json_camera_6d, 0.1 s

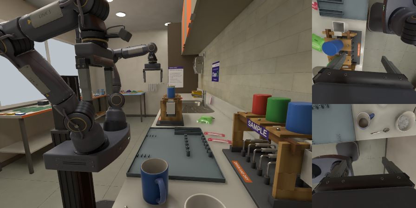R -156 -31 409, 3 98 18, -13 18 -97, 110. L -22 -169 1068, 2 98 18, -99 0 13, 110. Base. Camera 341, -3 -98 -18
{"right": {"position": [-0.156, -0.031, 0.409], "rotation": [0.991, -0.005, -0.135, -0.132, 0.180, -0.975], "gripper": 0.110}, "left": {"position": [-0.022, -0.169, 1.068], "rotation": [-0.133, 0.180, -0.975, -0.991, -0.003, 0.135], "gripper": 0.110}, "base": [0.000, 0.000, 0.000]}

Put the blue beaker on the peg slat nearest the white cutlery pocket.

{"done": true}
